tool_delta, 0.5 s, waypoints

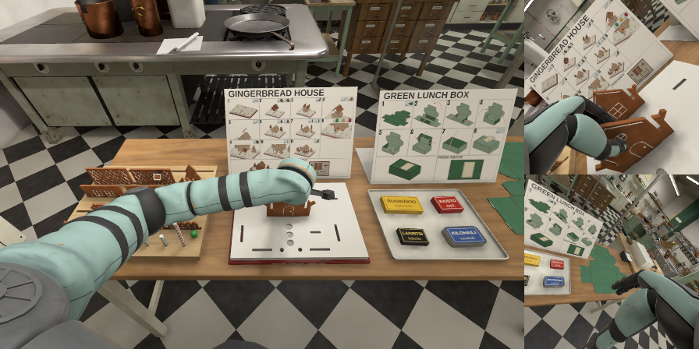R 500 209 133, -1 100 -1, 73 1 68, 81, tips 13 -10 103, 18 89 104, 3 90 105. L 66 519 431, 3 100 5, 6 5 -100, 14, tips 13 -26 105, 18 -53 106, 3 -52 105. Base. Camera 1485, -1 71 70, 100 1 0

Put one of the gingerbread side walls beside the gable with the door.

R500500500500500500500t500500500 L497496454500500500505t500503500i500497500m500497500 B500500500
